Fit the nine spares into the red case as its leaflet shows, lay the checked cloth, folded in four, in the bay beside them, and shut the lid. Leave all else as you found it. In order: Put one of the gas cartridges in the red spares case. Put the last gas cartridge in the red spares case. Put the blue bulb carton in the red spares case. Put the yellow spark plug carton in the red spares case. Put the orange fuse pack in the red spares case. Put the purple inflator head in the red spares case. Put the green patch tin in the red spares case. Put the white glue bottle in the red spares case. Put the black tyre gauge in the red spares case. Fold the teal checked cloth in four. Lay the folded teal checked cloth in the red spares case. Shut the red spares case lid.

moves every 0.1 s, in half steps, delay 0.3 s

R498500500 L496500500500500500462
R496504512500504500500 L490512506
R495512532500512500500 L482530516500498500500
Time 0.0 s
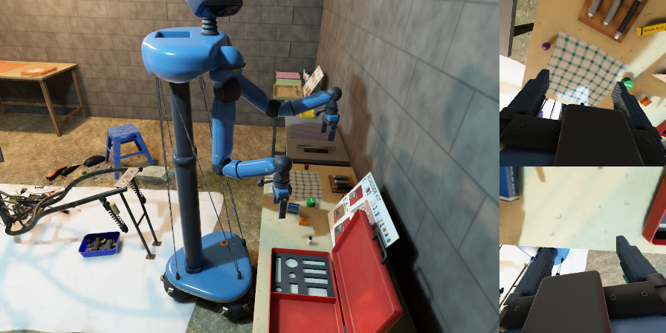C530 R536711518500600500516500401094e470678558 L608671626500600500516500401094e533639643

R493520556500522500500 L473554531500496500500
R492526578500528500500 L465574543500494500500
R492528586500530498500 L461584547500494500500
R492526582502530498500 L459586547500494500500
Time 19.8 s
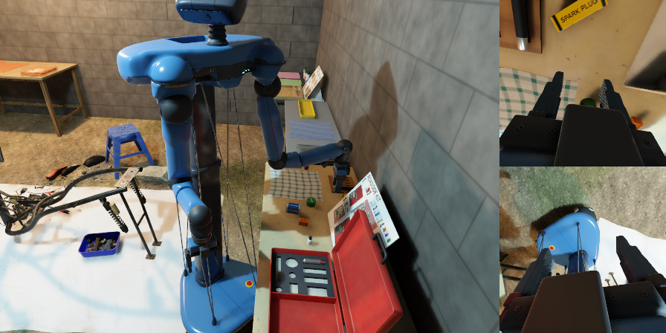C530 R461720447500600500407500464094e430676520 L617719576500600499489499401056e539677572

L546504601
L546504601
L546504599
L544504595
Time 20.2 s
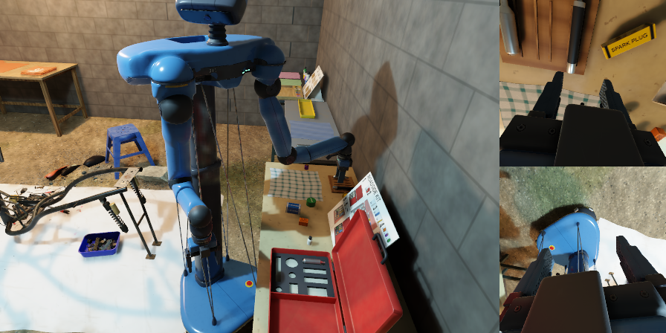C530 R461720447500600500407500464094e430676520 L627720598500600499489499401056e551673578

L538506583
L525516553
L510524522
L504516504
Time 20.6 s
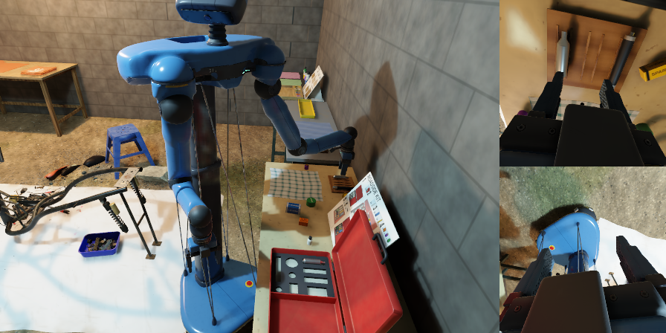C530 R461720447500600500407500464094e430676520 L636721620500600499489499401056e563666589

hold
L500500498
hold
L500502500500500500486
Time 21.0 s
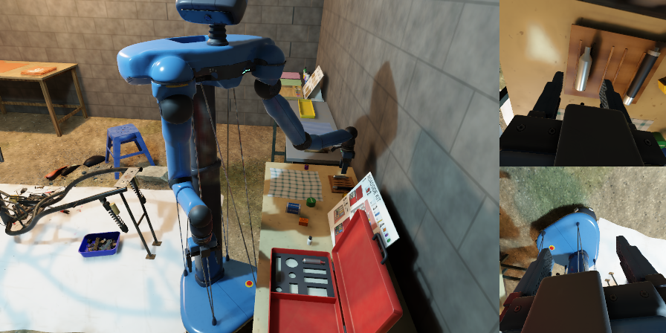C530 R461720448500600500407500464094e430676520 L640725628500600499489499401056e568662593

L500516500
L500532498
L498540498
L498540498
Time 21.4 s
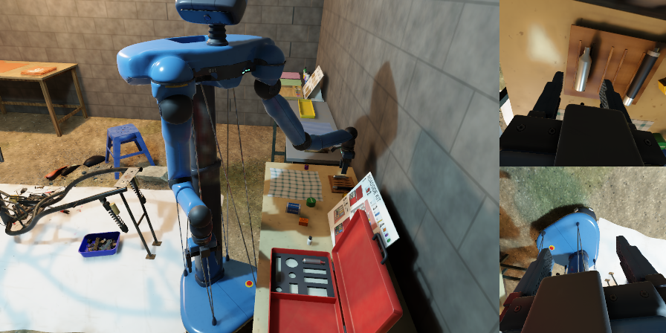C530 R461720447500600500407500464094e430676520 L640725627500600500489500401056e568662593

L500532500502498500500
L500524500
L500514500
hold
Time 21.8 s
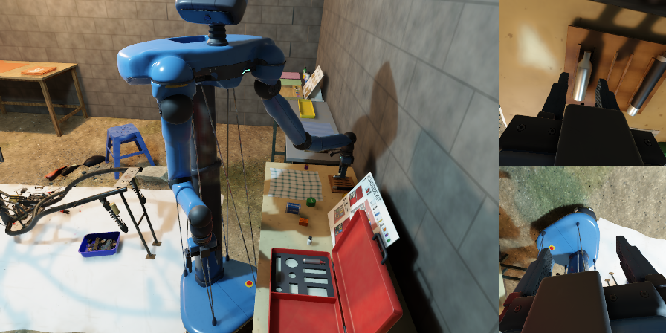C530 R461720447500600500407500464094e430676520 L639734627500600500489500401042e568661593

hold
L498498498500500500471
hold
L500500500
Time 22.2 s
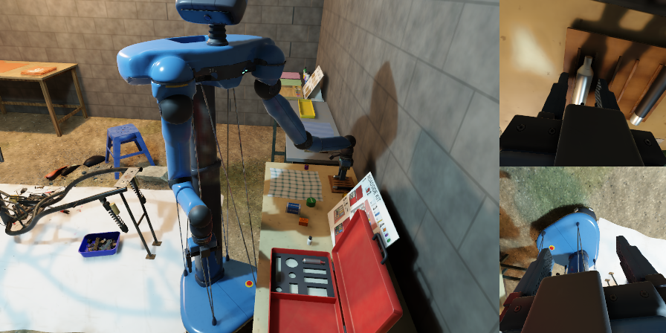C530 R461720447500600500407500464094e430676520 L640737627500600500490500400042e569661593

hold
hold
hold
hold
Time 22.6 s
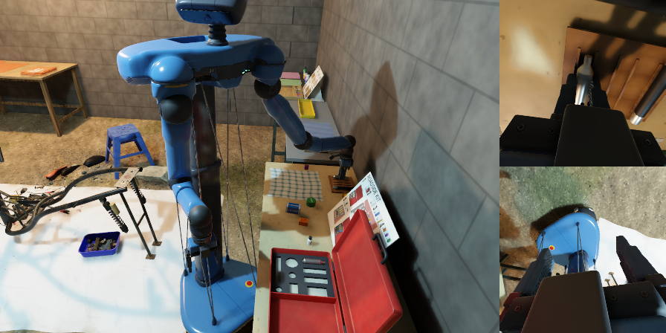C530 R461720447500600500407500464094e430676520 L640737627500600501490501400021e569661593

hold
L500476500
L498450498
L484434482
L467436461
L449460439
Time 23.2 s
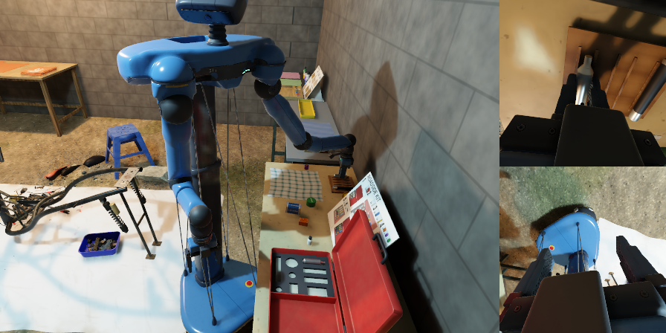C530 R461720448500600500407500464094e430676520 L640734627500600501490501400021e568661593

L434486425
L430498417
L430500417
L432502415
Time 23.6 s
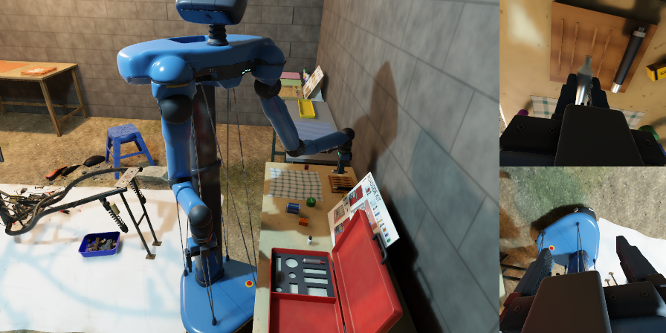C530 R461720448500600499407500464094e430676520 L631723617500600501490501400021e559668587

L434502413
L436500411
L440500409
L446500405
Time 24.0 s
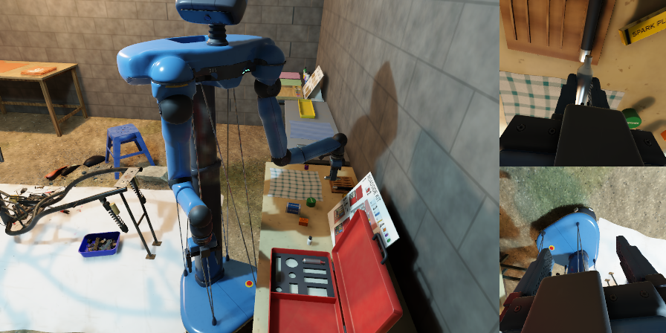C530 R461720447500600500407500464094e430676520 L616723599500600501490501400021e542676577

L450500403
L456500401
L460500399
L464500399
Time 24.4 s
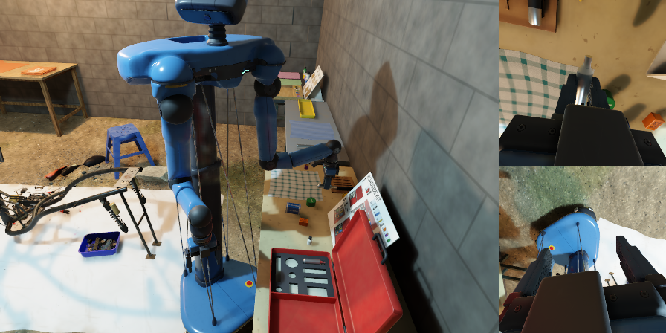C530 R461720447500600500407500464094e430676520 L604722578500600501490501400021e527678571

L468500397
L470500395
L472500395
L474500395
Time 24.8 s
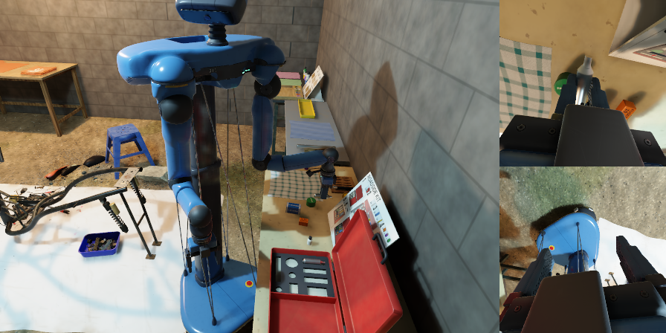C530 R461720447500600500407500464094e430676520 L594722553500600501490501400021e518678571

L474500395
L472498395
L472498395
L472500395
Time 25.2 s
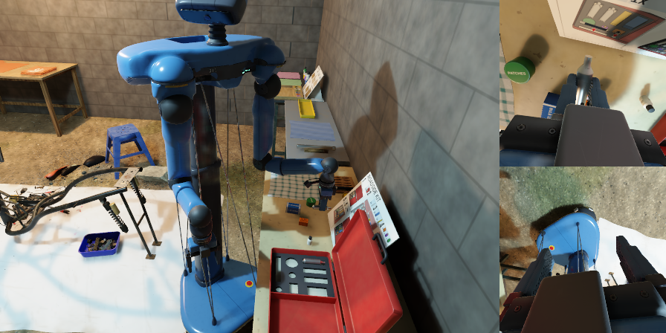C530 R461720447500600500407500464094e430676520 L589722533500600501490501400021e519678571

L474500393
L474498393
L472498393
L472498395
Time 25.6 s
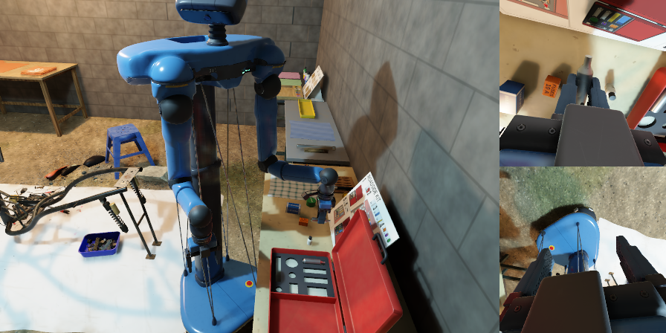C530 R461720447500600499407500464094e430676520 L582722510500600501490501400021e525678566

L474498395
L472498395
L472498393
L472500395
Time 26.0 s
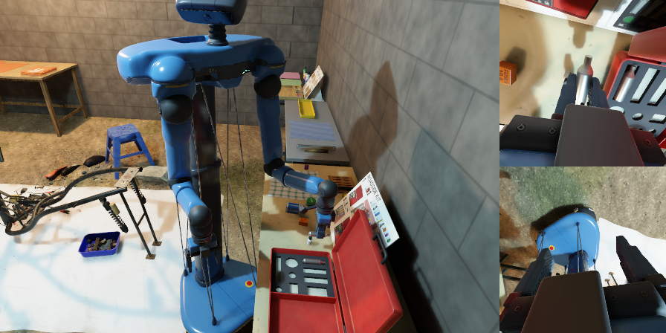C530 R461720447500600500407500464094e430676520 L576721487500600501490501400021e532676554

L474506401
L483528430
L489548460
L496550482
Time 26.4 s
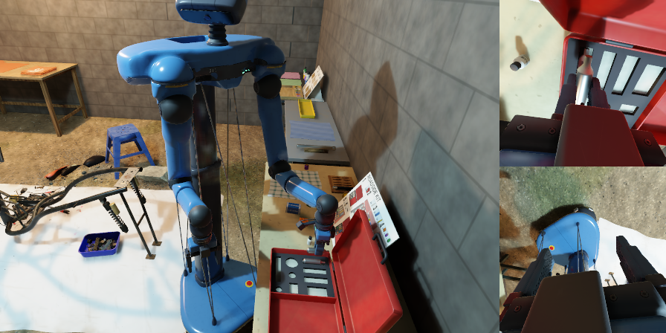C530 R461720447500600500407500464094e430676520 L570722465500600501490501400021e536671538

L500538496
L500520502
hold
hold
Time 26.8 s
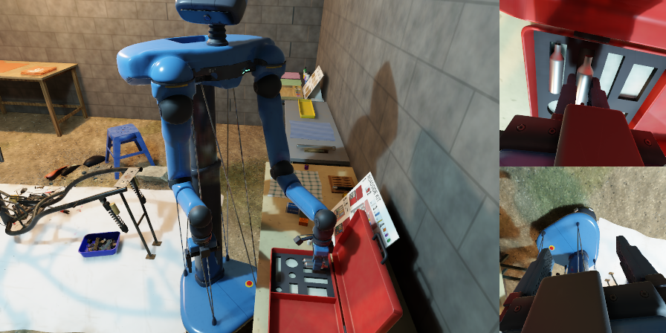C530 R461721447500600500407500464094e430676520 L568731457500600501490501400021e537667530

hold
L500500498498500500500
L500502498
L500504500
L500506500
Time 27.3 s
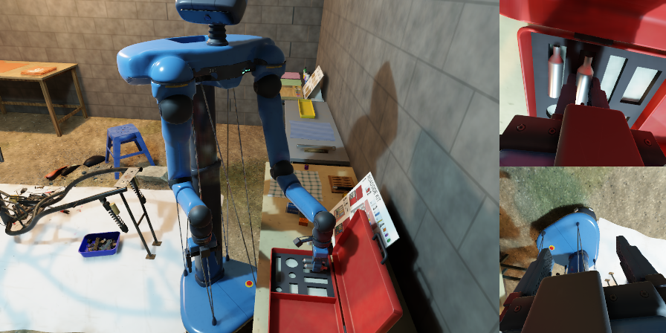C530 R461720447500600500407500464094e430676520 L568733457500600500490500400021e537667530

L498508500
L498510500
L500510500
L500508500
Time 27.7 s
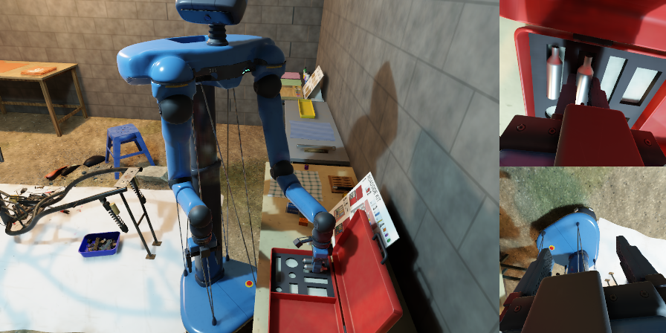C530 R461720447500600500407500464094e430676520 L568734457500600500490500400021e537667530

L500506500
hold
hold
hold
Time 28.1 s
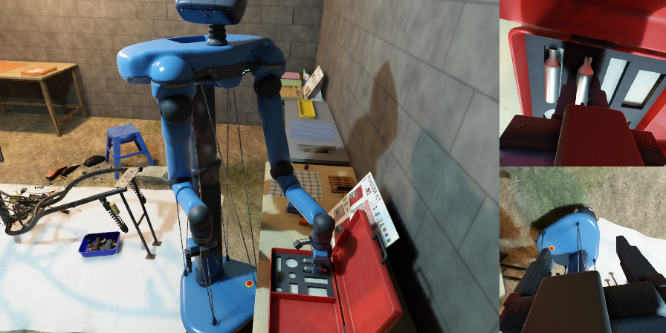C530 R461720447500600500407500464094e430676520 L568736456500600500490500400021e537667530

hold
L498500500
L496500500
hold
L498498502
L498498502500500502500
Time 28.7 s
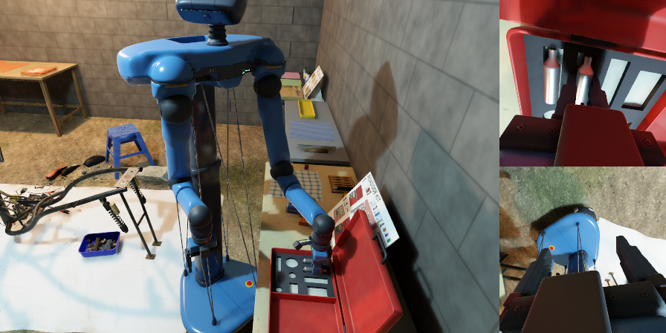C530 R461720447500600500407500464094e430676520 L568736456500600500490500400021e537667530

hold
L500498500500500504500
hold
L500498500502500502500
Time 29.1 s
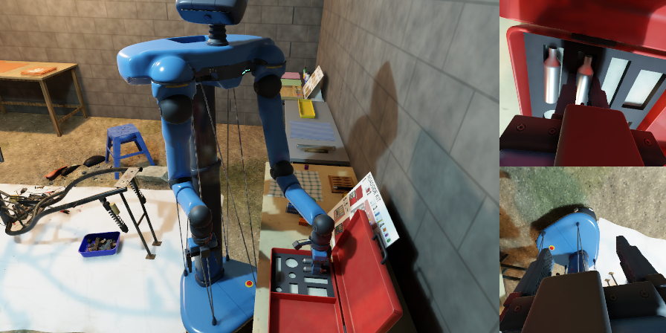C530 R461720447500600500407500464094e430676520 L568736457499600499490499400021e537667530

hold
hold
hold
L500500500500500500510
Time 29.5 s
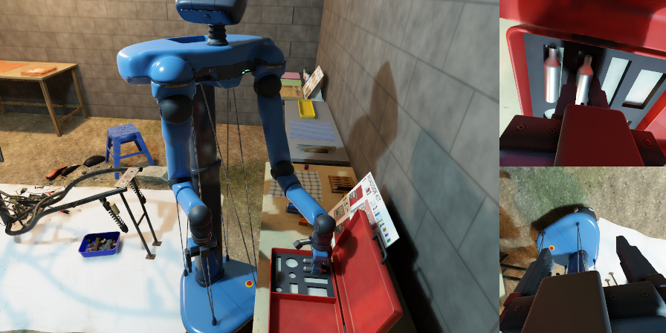C530 R461720447500600500407500464094e430676520 L568736457497600500490500400021e538667529

L500500500500500500507
hold
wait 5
L500486500
L500464500
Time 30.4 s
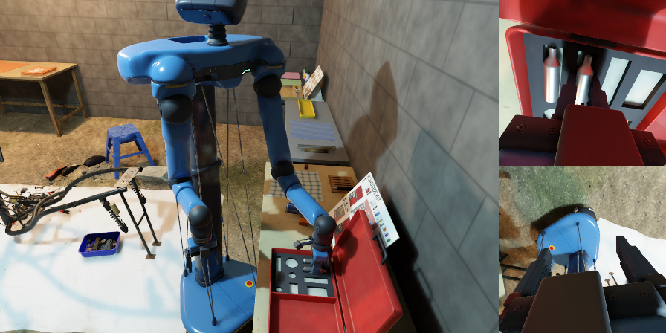C530 R461720447500600500407500464094e430676520 L568736456497600501490500400025e538667529

L502446512500504500500
L505434532500508500500
L509444560500514500500
L514474588500522500500
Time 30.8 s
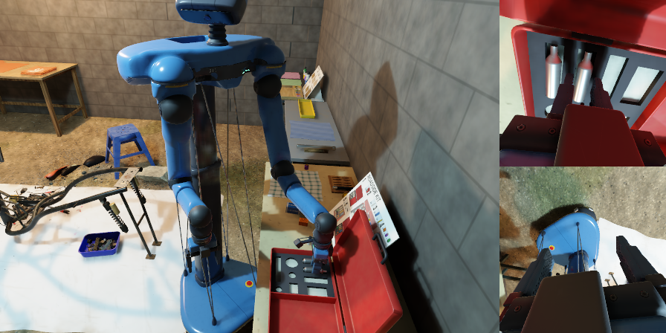C530 R461720447500600500407500464094e430676520 L568732456497600500490500400028e538667529

L518496604500526500540
L518500606500526500540
L518502606500528500540
L516502606502528500540
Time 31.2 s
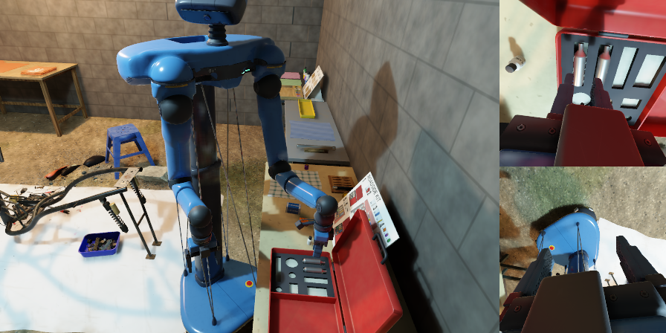C530 R461721447500600500407500464094e430676520 L570722469497600500479499402028e536672540

L516502608502526500540
L518502608502526500528
L518502606500528498500
L518500606500528498500
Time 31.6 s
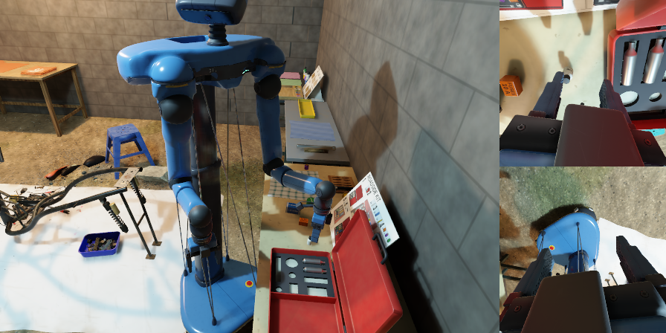C530 R461720448500600500407500464094e430676520 L574722492497600500460499409062e530677557

L518500608502526500500
L516502606502526500500
L516502606502528498500
L518500606502528498500
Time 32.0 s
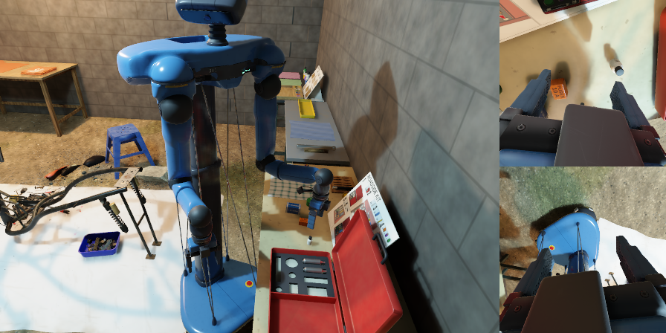C530 R461720447500600500407500464094e430676520 L577722515498600500442498419090e522678569

L518500606500526498500
L518502608500526500500
L518502606502526500500
L518502606502528498500
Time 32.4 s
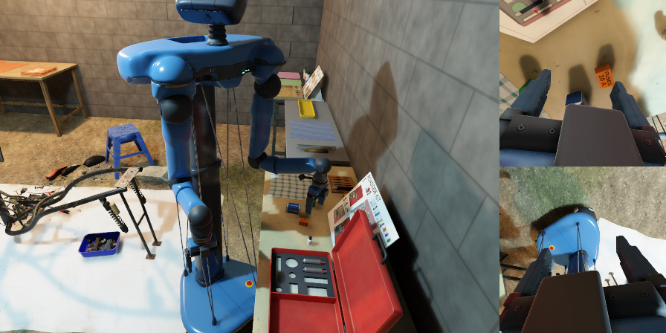C530 R461720447500600500407500464094e430676520 L581722538498600500426499433090e513678575

L518500606502528498500
L518500606502526498500
L516502608502526500500
L512502608502528500500
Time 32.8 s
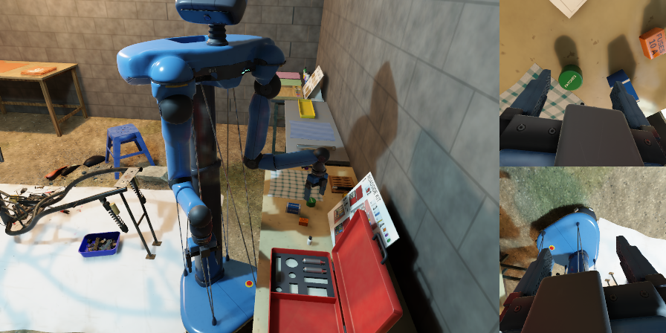C530 R461720447500600500407500464094e430676520 L585722561499600499414499449090e508678572

L504500608502528498500
L494500608502526498500
L486500602502524500500
L480500596502524500500
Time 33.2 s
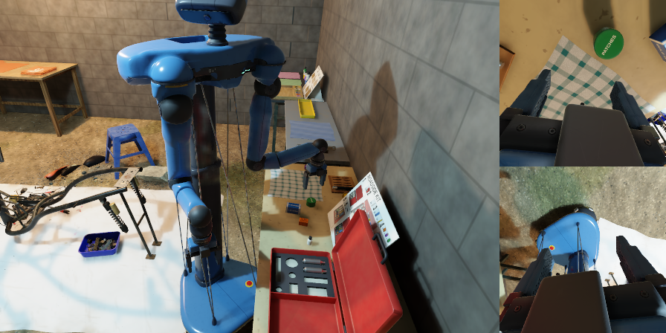C530 R461720447500600500407500464094e430676520 L588722585499600499405499468090e512678569

L482502580502520500500
L487500556502512500500
L493500532500508500500
L496500512
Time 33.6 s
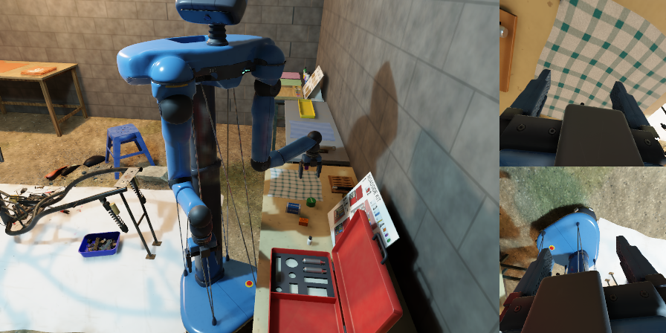C530 R461720447500600500407500464094e430676520 L585722609500600499401500488090e518678569

hold
hold
B500498497
B498490488
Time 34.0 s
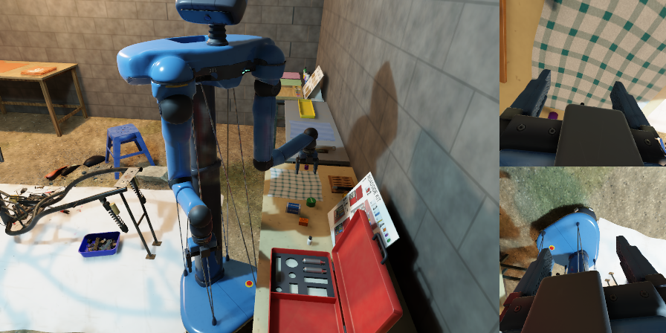C530 R461720448500600500407500464094e430676520 L584722615500600499400500493090e520678570

B496479476
B495470465
B493462456
B491456450
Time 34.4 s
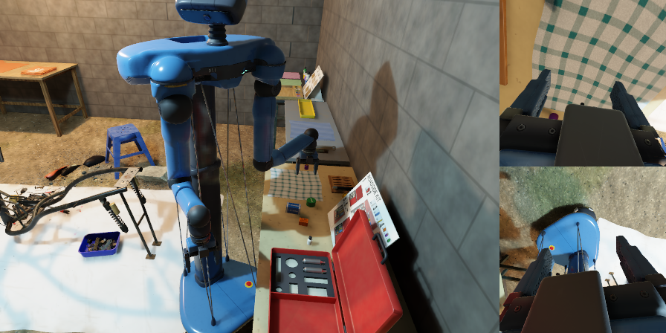C530 R459720447500600499406500466094e428676520 L584723613500600499400500495090e518678568

B491453446
B491454445
B491455450
B492460455
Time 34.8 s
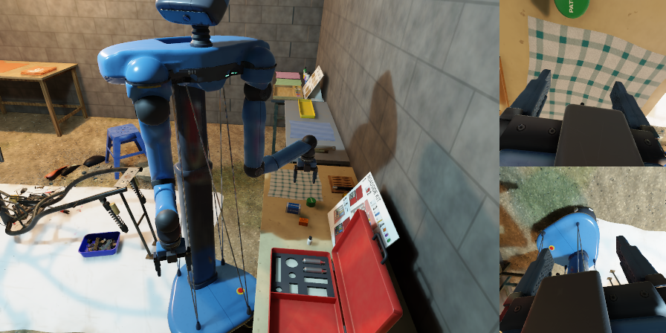C530 R431721441500600500402500478094e410676517 L576722589500600499400500508090e506678554

L496500512 B493469462
B495478472
B498488485
hold
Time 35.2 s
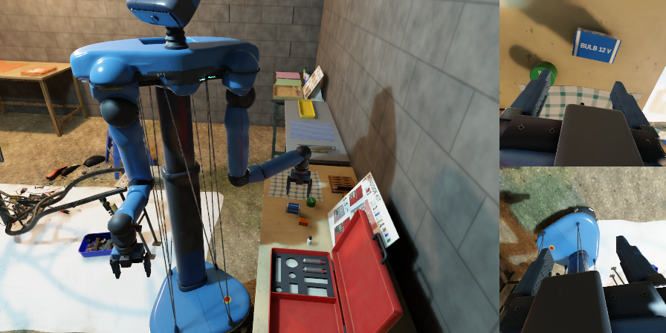C530 R397721437500600500400500494094e388676518 L563722561500600500403500523090e488678538

hold
hold
hold
hold
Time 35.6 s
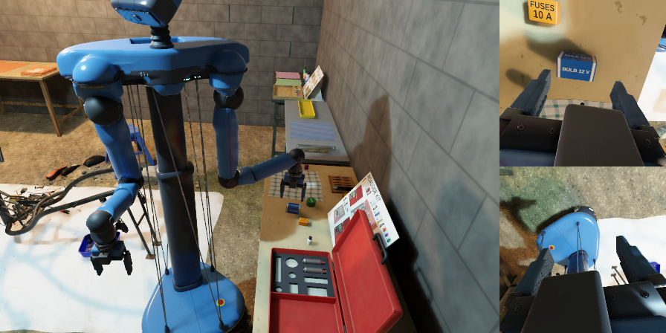C530 R384721439501600500400501499094e381675520 L557721554500600500404500528090e482678534

hold
hold
hold
hold
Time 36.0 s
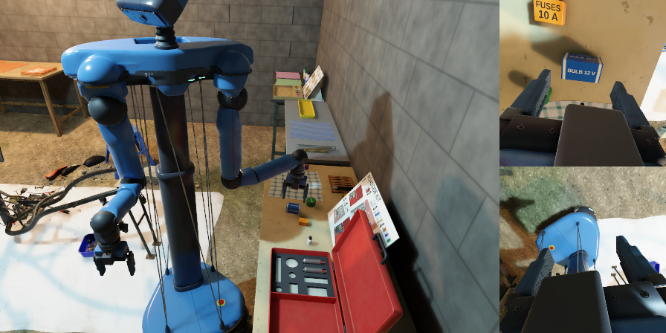C530 R386720439500600500400500499094e381675519 L559722553500600500404500528090e482678534

hold
L504522502500496500500
L506542502500494500500
L506550500500494500500
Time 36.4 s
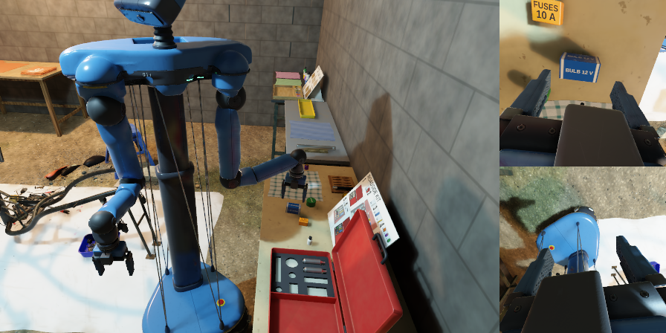C530 R385720439500600500400500499094e381675519 L558722553500600500404500528090e482678534

L504548500
L504542502
L502534502
L500518502
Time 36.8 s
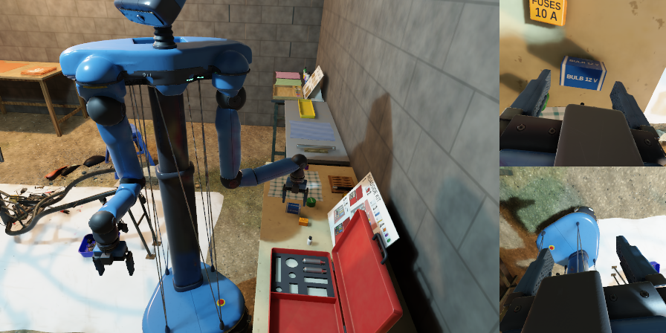C530 R385720439500600500400500499094e381675519 L560730553499600500403500525090e483678534

hold
hold
L498500502500500498471
hold
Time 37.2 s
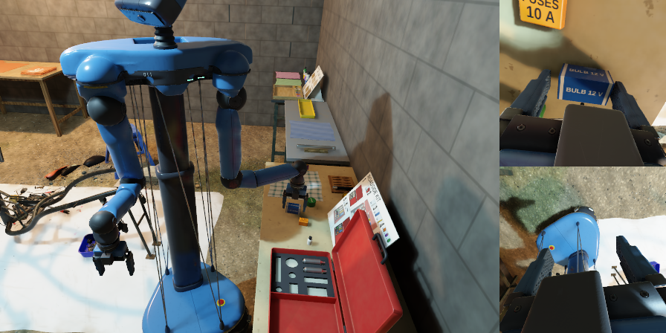C530 R385720439500600500400500499094e381675519 L560737553499600500403499524090e483678534

hold
hold
hold
hold
